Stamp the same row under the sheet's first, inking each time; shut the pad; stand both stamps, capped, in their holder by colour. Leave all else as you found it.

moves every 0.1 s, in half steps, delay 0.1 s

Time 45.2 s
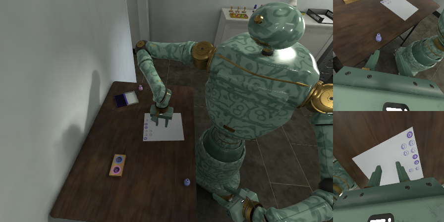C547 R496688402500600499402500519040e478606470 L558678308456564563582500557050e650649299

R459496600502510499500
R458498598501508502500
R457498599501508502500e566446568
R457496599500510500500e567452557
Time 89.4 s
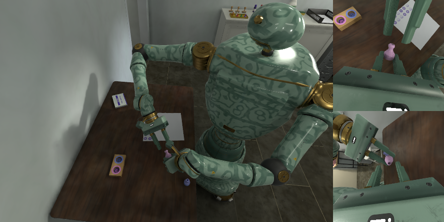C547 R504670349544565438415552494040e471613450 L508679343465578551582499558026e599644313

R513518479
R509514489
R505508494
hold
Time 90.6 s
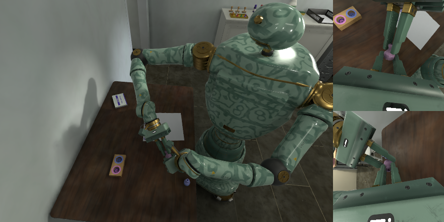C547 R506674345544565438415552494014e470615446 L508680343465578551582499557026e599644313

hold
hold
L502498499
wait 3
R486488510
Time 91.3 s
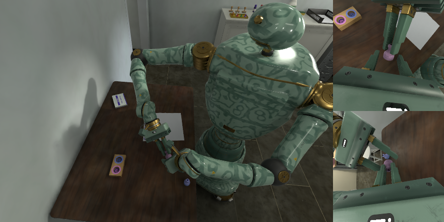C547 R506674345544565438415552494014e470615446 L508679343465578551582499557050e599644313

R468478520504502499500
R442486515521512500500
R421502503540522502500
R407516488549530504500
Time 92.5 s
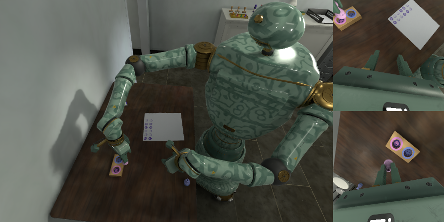C547 R453683339507599492437511577014e472607407 L508679343465579551582499558050e599644313

R466526491
R485522498501502504500
R496514499
R500506500501500502500
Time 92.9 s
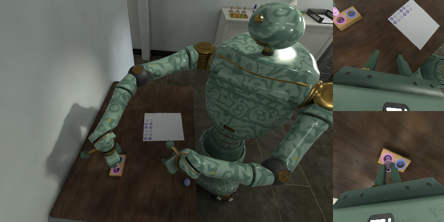C547 R446688338501600500444501583014e474610401 L508679343465579551582499558050e599644313

R502502499
hold
hold
R501510498
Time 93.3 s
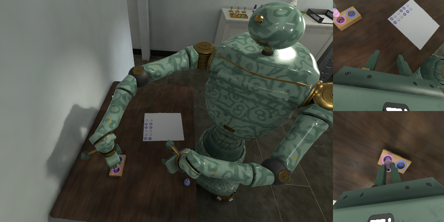C547 R446689338500600500444500583014e475610400 L508679343465578551582499557050e599644313

R503522495
R503524497
R500522500
R501520502
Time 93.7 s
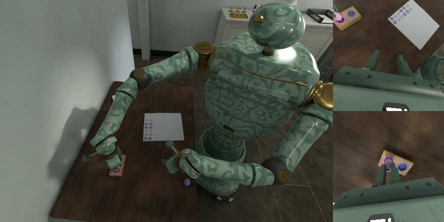C547 R447693337500600500444500583014e476614398 L508679343465578551582499557050e599644313

R500518500
R500514500
R500510500
R500504500
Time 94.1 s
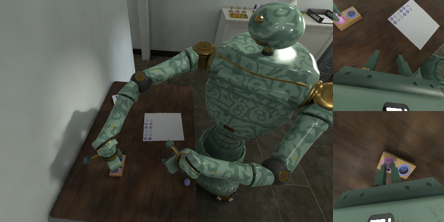C547 R446697337500600500443500582014e477616397 L508679343465578551582499557050e599644313

R502502499501500502526
hold
hold
R501498502
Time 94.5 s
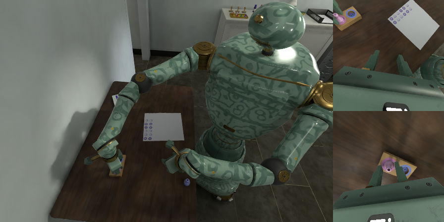C547 R446698337499600501444499583040e477616397 L508679343465578551582499558050e599644313

R501496502
hold
hold
hold
R506476500 L516500489
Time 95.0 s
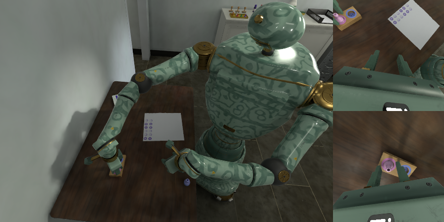C547 R446698337499600501444499583040e477616397 L508679343465578551582499557050e599644313

R516456499500498500500 L535500477
R548454494500480500500 L557498462
R580466488500462500500 L571498451
R598478487499454498500 L578500447e575516465
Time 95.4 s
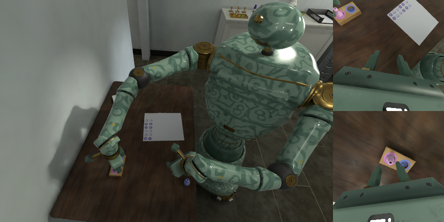C547 R451691336499600500438499579040e475611400 L515679338465579551582499558050e606645309

R604490485499452498500 L581500444e576514469
R606496485502452499500 L581500444500502500500
R608496484502452499500 L581500444
R607496487499452498500 L579500445
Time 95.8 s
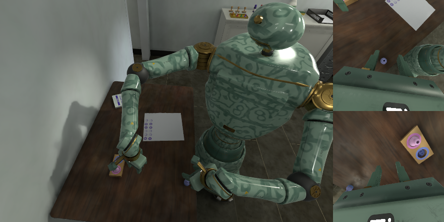C547 R476688332499600500413499548040e475607399 L534679325465578551582500557050e627647300

R609496486499452498500 L579500445
R606496485502454499500 L579500445
R606494483502454499500 L576500448
R604494485499452498500 L561500459
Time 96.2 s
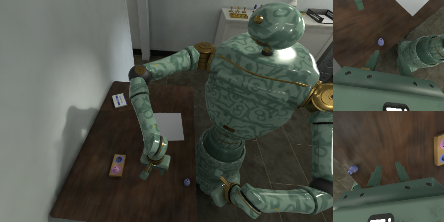C547 R497687329499600500402499519040e477606393 L549679314465578551582500557050e640646297

R602496486499452498500e533490450 L542500473
R602500486500452500500 L521500487
R598504485500454500500
R570514489499470498500 L502500499
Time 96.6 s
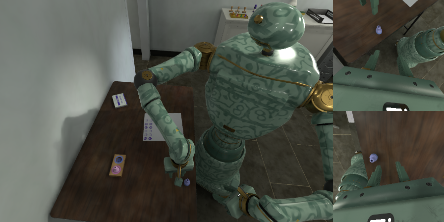C547 R522686325499600500403499477040e487604380 L559680307465578551582500557050e649644296

R538522495499486498500
R515520500
R504514501500498500500
hold
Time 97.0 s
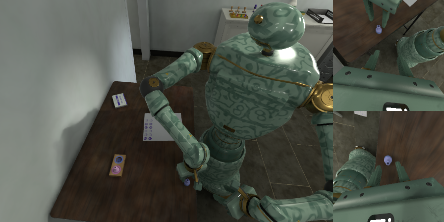C547 R530691324500600500406500467040e490607376 L559680307465578551582499557050e649644296

hold
hold
R502512499
R502526499
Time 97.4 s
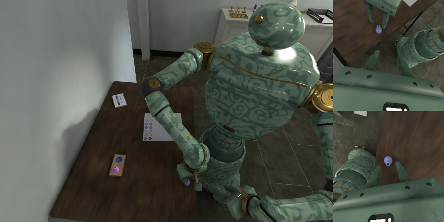C547 R530691324500600500406500467040e490608376 L559680307465578551582499557050e649644296

R502530501
R500526500
R500518500499500498500
R500510500
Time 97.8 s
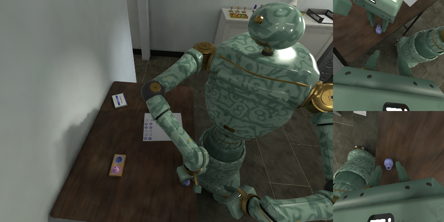C547 R530698324500600500406500467040e491612376 L559680307465578551582499557050e649644296

hold
hold
R501500502500500500460
hold
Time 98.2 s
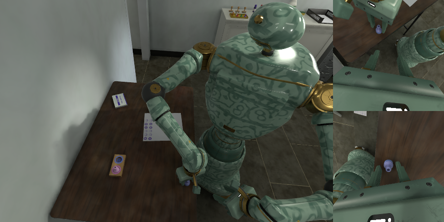C547 R530699324501600500406501467040e491612376 L559680307465578551582499557050e649644296

hold
hold
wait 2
R501478502
R499454502
